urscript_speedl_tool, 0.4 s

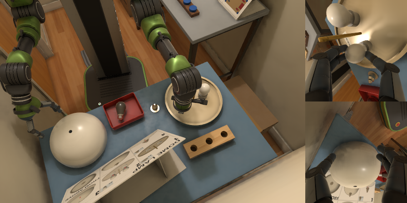R -455 786 328, 22 97 -8, 33 1 95, 99, tips 0 -59 146, 12 58 147, -12 58 147. L 92 788 428, 15 82 55, -21 57 -79, 39, tips 0 28 145, 12 -27 146, -12 -27 146. Base. Camera 868, -5 89 46, 100 5 0

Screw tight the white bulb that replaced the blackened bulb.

speedl(in_tool([0.001, 0.000, 0.000, 0.00, 0.00, 0.00]), a=5) # right
rq_move(55) # right
set_thumb([0.000, 0.000, 0.000]) # right
set_index([0.000, 0.000, 0.000]) # right
set_middle([0.000, 0.000, 0.000]) # right
speedl(in_tool([-0.009, -0.003, 0.003, 0.01, 1.23, 1.79]), a=5) # left
rq_move(207) # left
set_thumb([0.000, 0.000, 0.000]) # left
set_index([0.000, 0.000, 0.000]) # left
set_middle([0.000, 0.000, 0.000]) # left
set_base([0.000, 0.000, 0.000])
